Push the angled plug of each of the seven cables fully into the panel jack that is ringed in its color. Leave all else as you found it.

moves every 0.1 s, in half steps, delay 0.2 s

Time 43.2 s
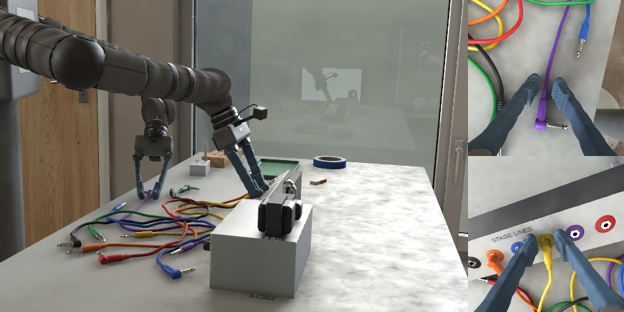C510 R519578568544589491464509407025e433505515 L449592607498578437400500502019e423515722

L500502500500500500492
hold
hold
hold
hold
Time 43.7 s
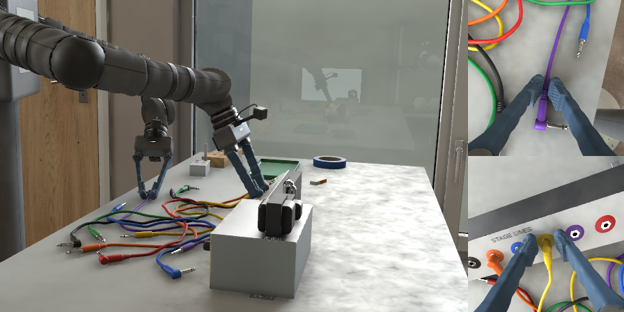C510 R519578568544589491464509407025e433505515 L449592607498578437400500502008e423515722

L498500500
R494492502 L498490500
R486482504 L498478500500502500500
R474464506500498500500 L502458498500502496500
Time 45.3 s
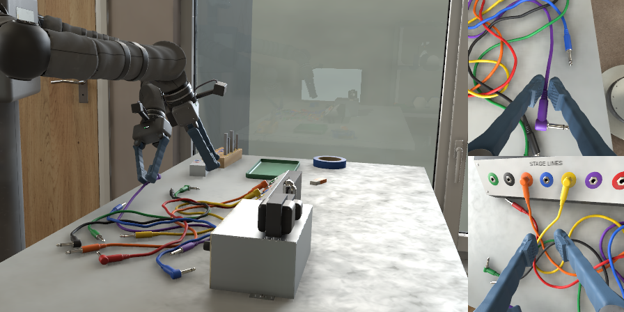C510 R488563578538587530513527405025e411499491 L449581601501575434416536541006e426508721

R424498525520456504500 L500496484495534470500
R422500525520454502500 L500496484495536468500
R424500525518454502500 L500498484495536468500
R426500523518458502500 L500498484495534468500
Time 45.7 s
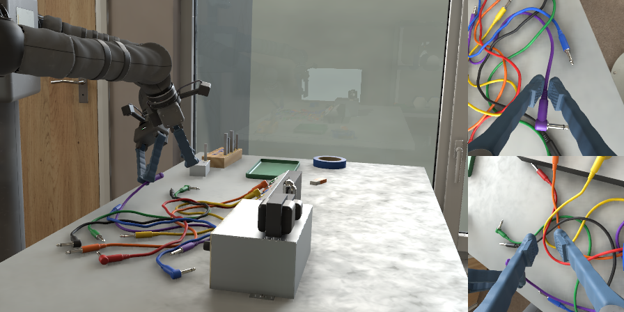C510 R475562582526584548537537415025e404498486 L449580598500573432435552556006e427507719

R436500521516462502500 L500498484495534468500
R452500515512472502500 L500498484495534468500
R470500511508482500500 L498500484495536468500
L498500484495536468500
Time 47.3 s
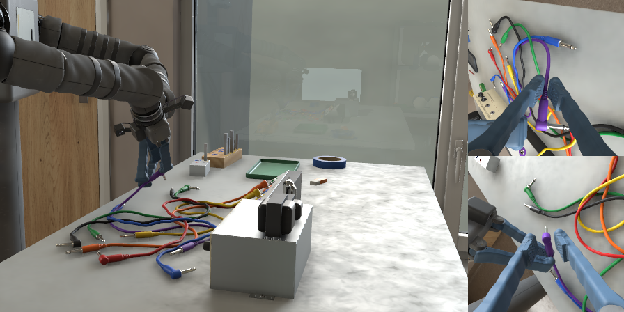C510 R460568591508577564560547435025e403502486 L449580590496569427521572566006e429509713

hold
hold
hold
hold
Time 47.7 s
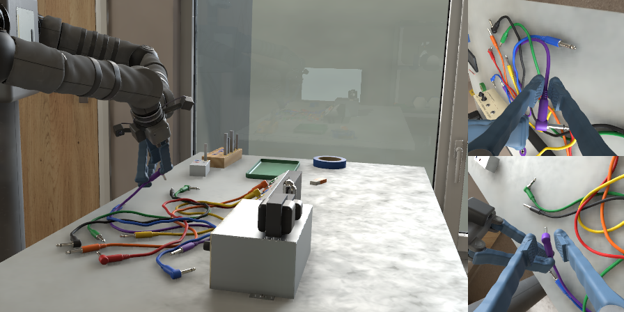C510 R460568591509577564560547435025e403502486 L449580590496569427522572566006e429508713

R500504504
R500510508498498500500
R500518516496496498500
R502524522494494496500
R502522520
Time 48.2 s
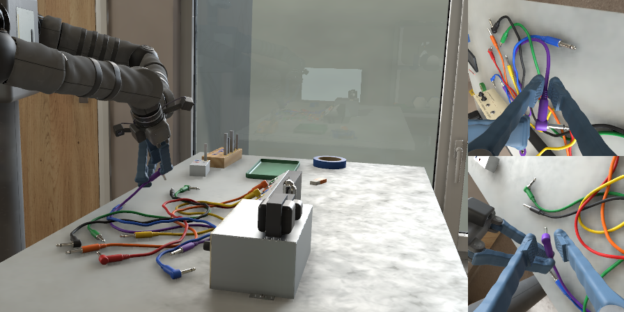C510 R460569592508577563560547435025e404503487 L449580590496569427522572566006e429508713

R502518514496496496500
R500510506
hold
hold
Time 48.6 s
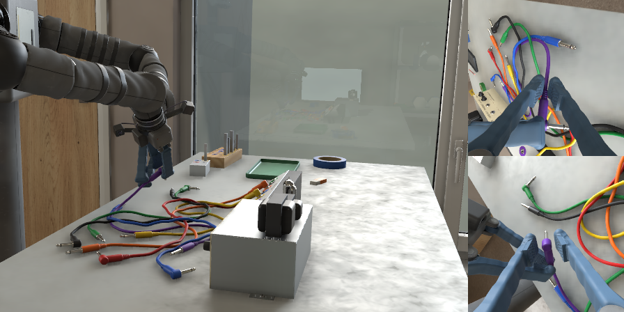C510 R460573595508578562563544436025e407505489 L449580590496569427522572566006e429508713

R500500500500500500475
hold
hold
hold
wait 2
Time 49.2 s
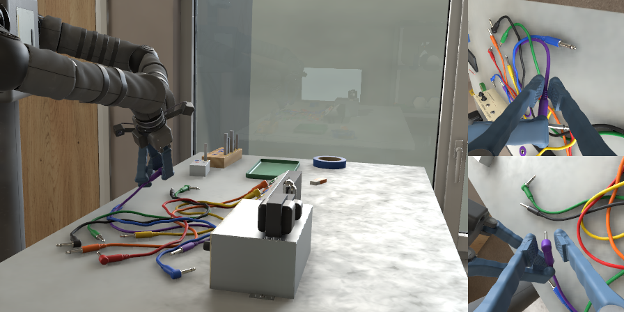C510 R460573596508579561564543436022e407505490 L449580590496569427522572566006e429508713

L500500500500500500513
hold
hold
hold
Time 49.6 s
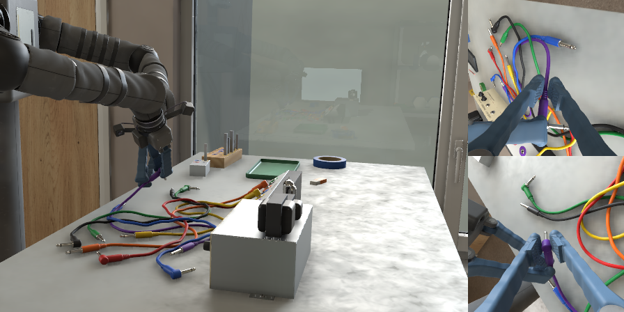C510 R460573596508579561564543436012e407505490 L449580590496569427522572567006e429508713

hold
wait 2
L500492508
L500482520
R502498500500502500500 L503460540500496502500
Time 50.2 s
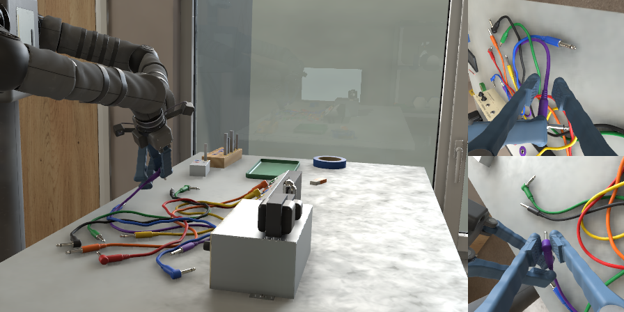C510 R460573596508579561564543436012e407505489 L449580590496569427522572566019e429508713

R506498496498504500500 L501440560498492504500
R522494486494512500500 L499418572498482508500
R538490473490522498500e504482498 L497408570496472514500
R555484459486532498500 L499410542496464518500
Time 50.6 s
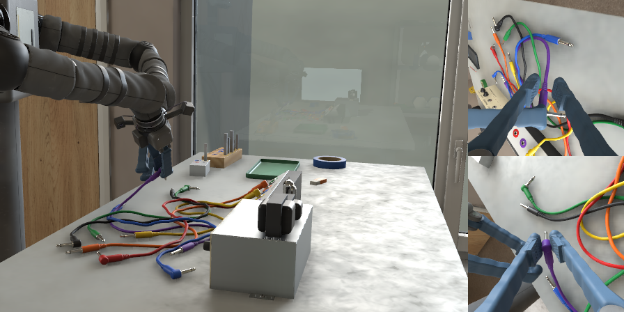C510 R461573595509579561563543435012e407504489 L449572597498568427518572567019e426502724

R565480449482538496500 L504422504496460520500
R571478443478542496500 L509442450496458520500
R573480443478544496500 L512460406496458520500
R573482445478542496500 L516478376496462518500
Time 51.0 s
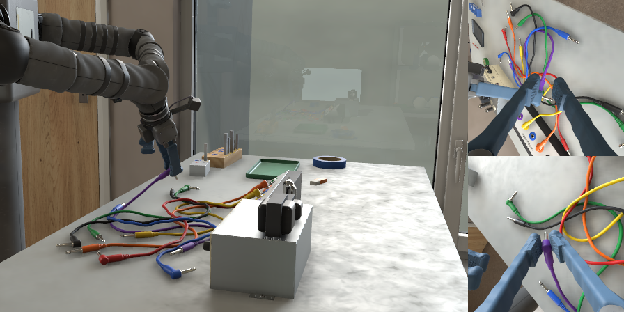C510 R471570588521583551549536421012e408501489 L449557603508567426496574567019e424493729

R571486445480542496500 L516490372496466514500
R571488445480542496500 L514496400498476508500
R571492443480544496500 L509498438498484504500
R573494445478544496500 L506500472
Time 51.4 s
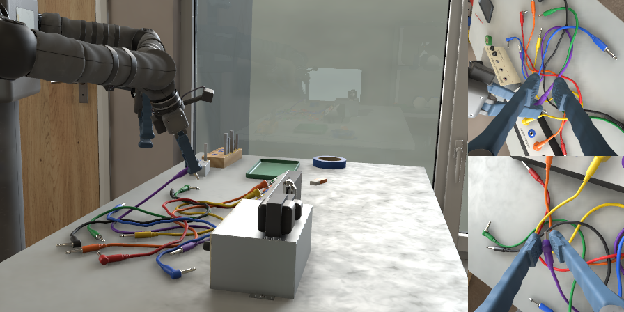C510 R484567579533588533528524407012e412499492 L452553583517567428474574562019e432497710

R573500443478544496500
R573502443478544496500
R571504443478542496500
R565508449480538496500
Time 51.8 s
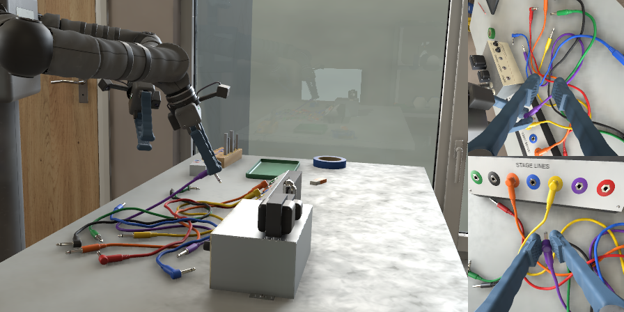C510 R497566569541590512502512401012e419499497 L453553578519567428470574561019e432498707

R559512457484532496500
R543514469488522496500
R530516481
R516512492
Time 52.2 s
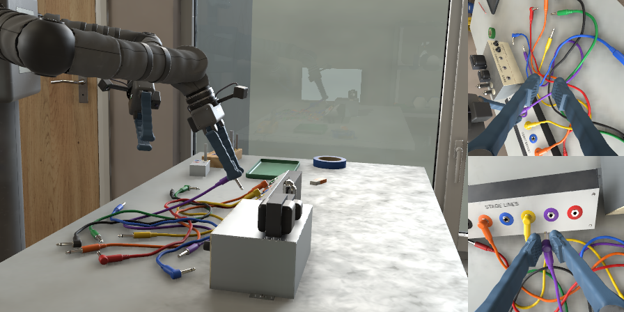C510 R508568560543590493480502402012e425499503 L453553578519567428470574560019e432498707

hold
hold
hold
hold
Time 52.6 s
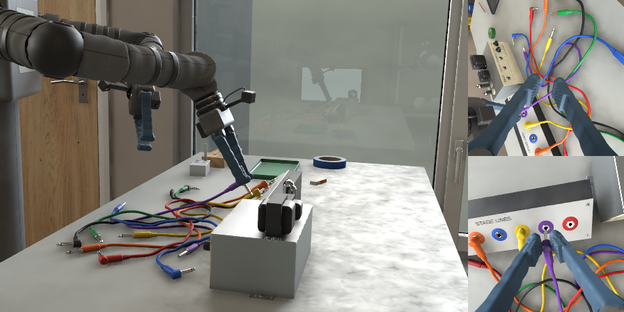C510 R511570559544589490477500403012e426500505 L453553578519567428470574560019e432498707

hold
R500502500
hold
hold
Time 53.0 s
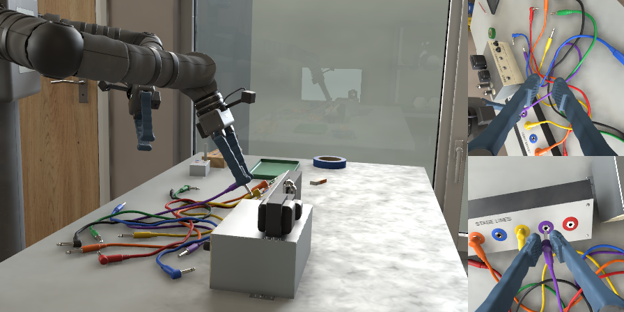C510 R511570559544589490477500403012e426500505 L453553578519567428470574560019e432498707

hold
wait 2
R504504498
R506510498498502502500
R510516496
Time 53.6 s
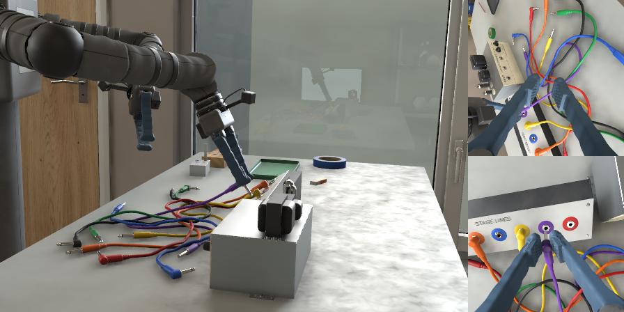C510 R511570558544589490477500403012e426500505 L453553578519567428470574560019e432498707

R512520498
R516522496
R516522498e506504508
R512518498
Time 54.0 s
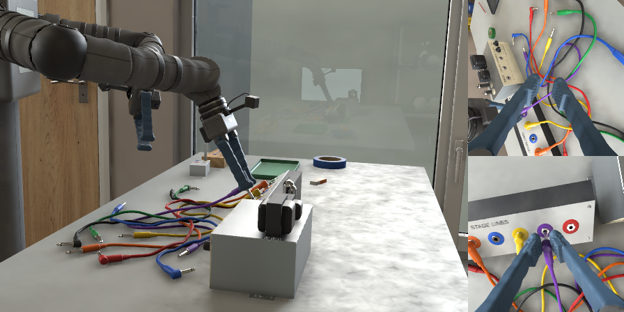C510 R513573558543590489477499403012e427501507 L453553578519567428470574560019e432498707

R506510498
hold
hold
hold
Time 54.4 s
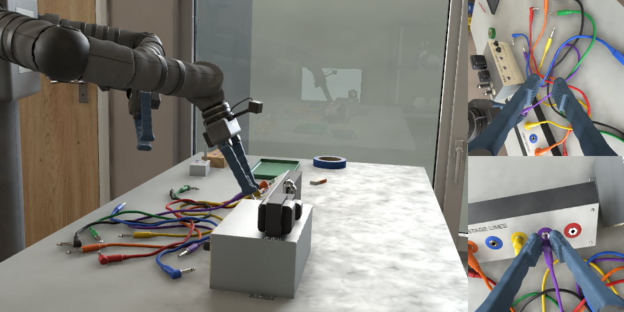C510 R514575558543590489477499403012e428501507 L453553578519567428470574560019e432498707

R506510498
R510516498
R516526496
R520530496
R520530494
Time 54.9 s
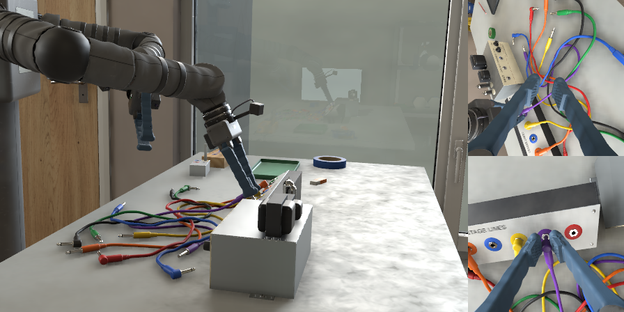C510 R515576557543590489476499403012e429502508 L453553578520567428470574560019e432498707

R514522496
R508512498
R504510498
R502504498
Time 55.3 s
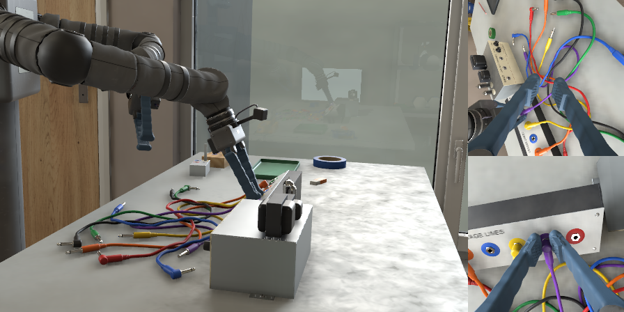C510 R517579557542590489476499403012e429503509 L452553578520567428470574560019e432498707

R500502500
R500500500
hold
hold
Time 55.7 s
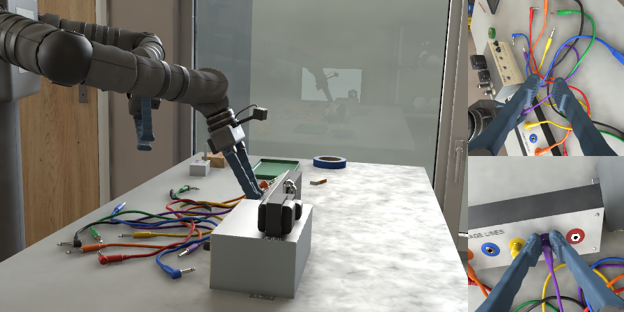C510 R517579557543590488476499403012e429503509 L453553578519567428470574560019e432498707

R500500500500500500513
hold
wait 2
R498498500
R494492502
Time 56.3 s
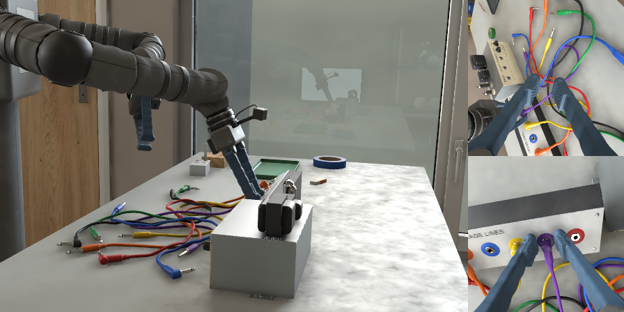C510 R517579557543590488476499403025e429503509 L453553578519567428470574560019e432498707

R486482502
R474466498500502498500
R460454491500506498500
R445456467500514498500
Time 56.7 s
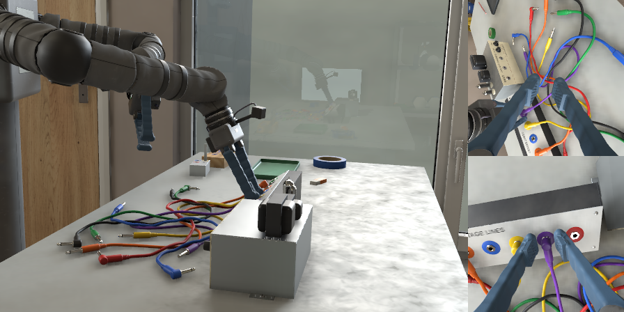C510 R515577557543590488476499403025e428502507 L453553578519567428470574560019e432498707

R435466439500522500494
R428480411500530500500
R424488395498536498500
R422496389498538498500
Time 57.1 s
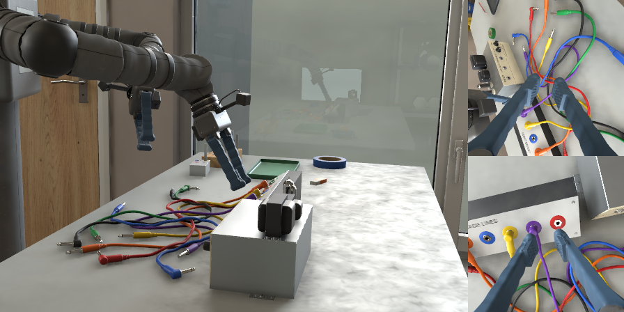C510 R506570550543589485468499405025e420498498 L453553578519567428470574560019e432498707

R422500387498538498500
R422506387498538498500
R422514385498540498500
R420522387498540498500
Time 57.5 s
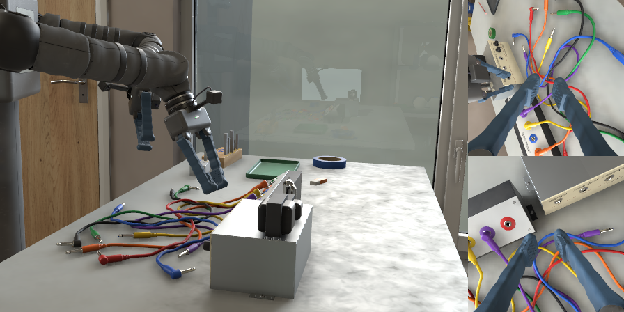C510 R492569531540588475447500415025e407496488 L453553578519567428470574560019e432498707

R422526387498538498500
R424528393498536500500
R430528401498534500500
R447522425498526500500
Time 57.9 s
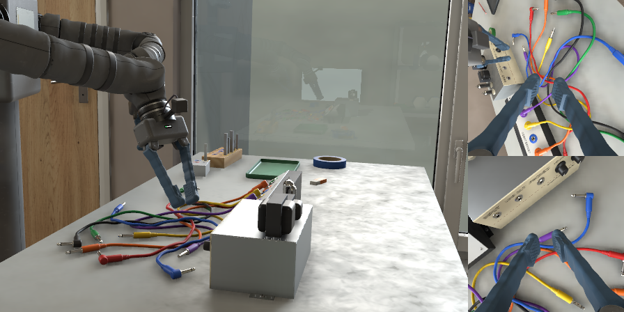C510 R479572511535587465429500430019e393494481 L453553578519567428470574560019e432498707

R465514451498518498500
R484508476
hold
hold
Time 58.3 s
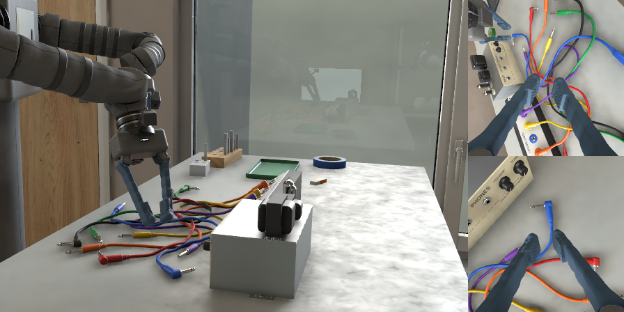C510 R470576498530587460419500441019e387493478 L453553578519567428470574560019e432498707

hold
hold
R504510494 L500500500500500500506
R510522486
R518542472500498502500
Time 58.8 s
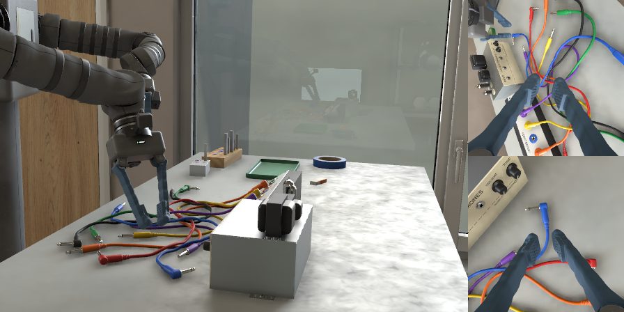C510 R470576497529586459419500442019e387493478 L453553578519567428470574560019e432498707

R523556464
R523560466
R520556472
R514548480e514508506
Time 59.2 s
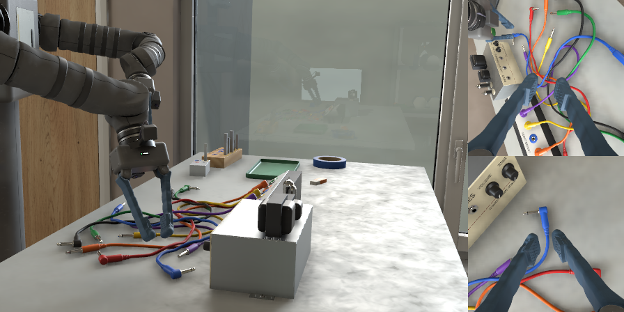C510 R473584493529587459419499441019e389495479 L453553578520567428470574560025e432498707

R510538486
R506526492
R504514496
R500508498
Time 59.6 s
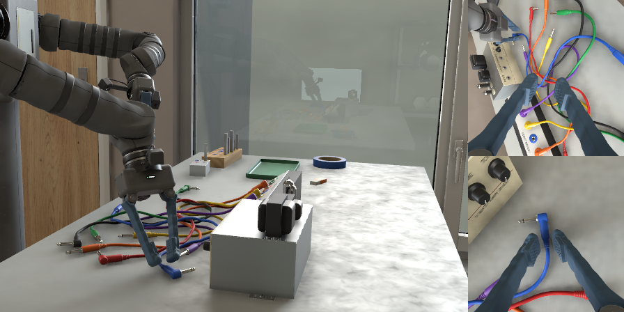C510 R476592489529587459419499441019e392497480 L453553578520567428470574560025e432498707

hold
R500502498500500500481
hold
hold
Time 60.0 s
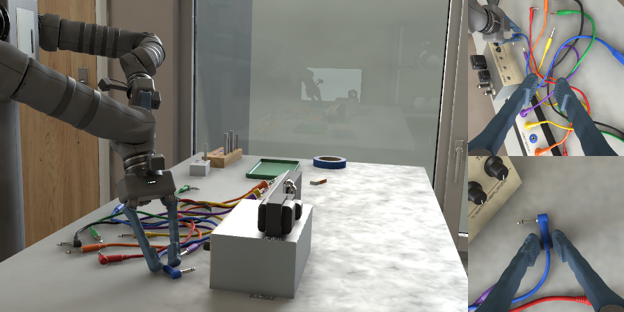C510 R476593489529587460419500441019e392497481 L453553578519567428470574560025e432498707

hold
hold
hold
R500496500 L500502496500498500500
R500486500 L498506492502494496500
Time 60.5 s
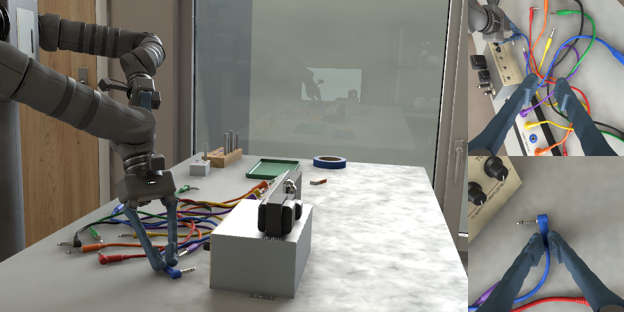C510 R476593489529587459419499441006e392497481 L453553578519567428470574560025e432498707

R498470502 L498512486504492492500
R498450508502504502500 L496514482506488490500
R496442520502510506500 L498512484504490492500
R497446538504522512500 L498506490502492494500
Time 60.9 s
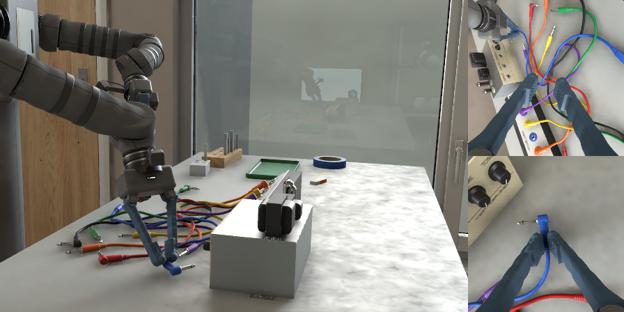C510 R475589489529587459419499441006e391496480 L453555576525567430470574561025e433500704

R493458554504530518500
R491466568506538520500
R489468574506540522500
R487470578508542524500
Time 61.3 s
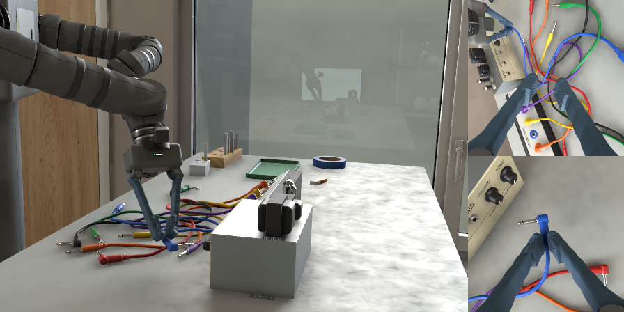C510 R474580497515590459411494455006e397495482 L452556574529567432470574560025e433501702

R489470578508542524500
R489470578508542524500
R489470578506542524500
R487470578506542524500
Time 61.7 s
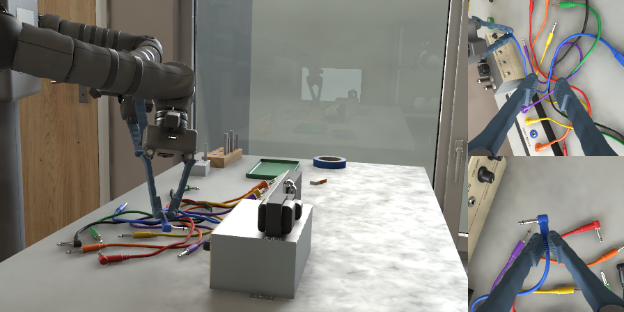C510 R472575511493592462404483478006e410496490 L452556574529567432470574560025e433501702

R489472578506542524500
R489476580508542524500
R489480580508542524500e555490549
R489482580508542524500e551486547
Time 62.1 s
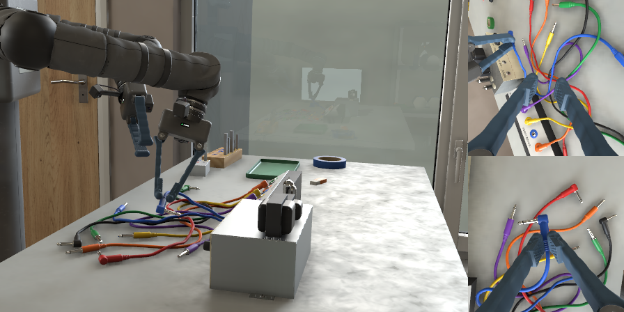C510 R470570524471591471405470502006e421496498 L452556574529567432470574560025e433501702

R491482578508540522500
R491484578508542522500
R489488578508542522500
R489492580508542524500
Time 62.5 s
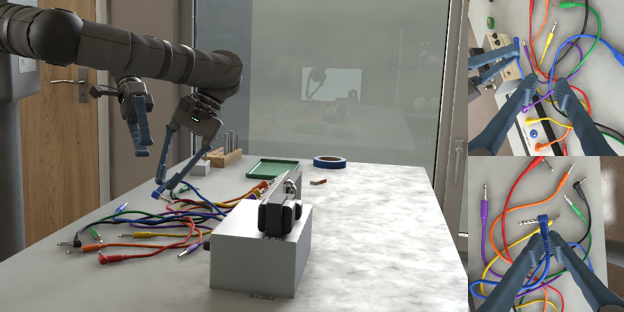C510 R468567538452587484413456523006e429494507 L452556574529567432470574560025e433501702

R491494580508540522500
R491494580508540522500
R491492580508542522500
R491492580508542524500 L500502498
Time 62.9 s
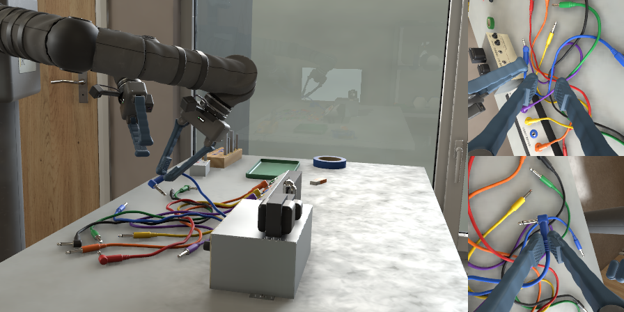C510 R466566552439579502428444541006e433499513 L452556574529567432470574560025e433501702

R493492576508540522500 L504506494
R493492570506538520500 L506516484
R495492556506530516500 L510522478
R497494538504520512500 L510526474
